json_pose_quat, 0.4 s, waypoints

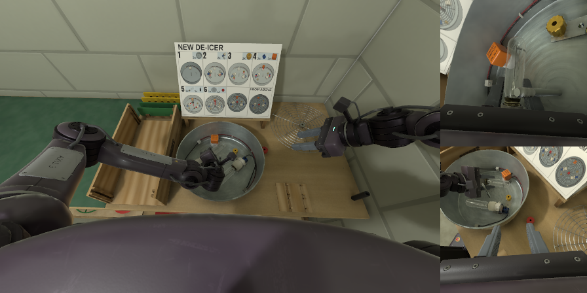R 411 -242 250, 32 56 -76, 87 -50 0, 43. L 469 48 42, 78 8 -62, -50 -51 -70, 31. Base. Camera 123 -1 686, 51 2 -86, 3 -100 0
{"right": {"position": [0.411, -0.242, 0.250], "rotation": [0.171, -0.813, -0.470, -0.298], "gripper": 0.043}, "left": {"position": [0.469, 0.048, 0.042], "rotation": [0.248, -0.789, 0.430, -0.361], "gripper": 0.031}, "base": [0.000, 0.000, 0.000]}

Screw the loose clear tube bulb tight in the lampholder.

{"right": {"position": [0.411, -0.241, 0.250]}, "left": {"rotation": [0.225, -0.801, 0.428, -0.353], "gripper": 0.028}}
